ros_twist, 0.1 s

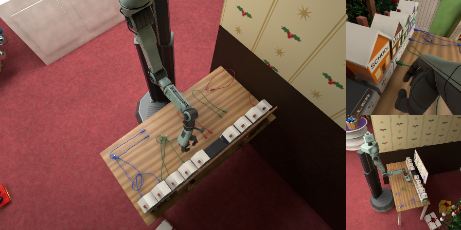R 541 305 70, 18 42 -89, 68 -70 -20, 11, tips 22 35 128, 23 78 131, 8 52 89, -13 48 80. Base. Camera 897 271 1485, -38 -7 -92, -9 99 -4

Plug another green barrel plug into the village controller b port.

twist: {linear: {x: -0.073, y: -0.030, z: -0.011}, angular: {x: -0.03, y: -0.10, z: 0.91}}
gripper: {position: 0.011}
thumb: {thumb_x: 0.000, thumb_y: 0.000, thumb_z: 0.000}
index: {index_x: 0.000, index_y: 0.000, index_z: 0.000}
middle: {middle_x: 0.000, middle_y: 0.000, middle_z: 0.000}
ring: {ring_x: 0.000, ring_y: 0.000, ring_z: 0.000}
cmd_vel: {linear: {x: 0.000, y: 0.000}, angular: {z: 0.00}}
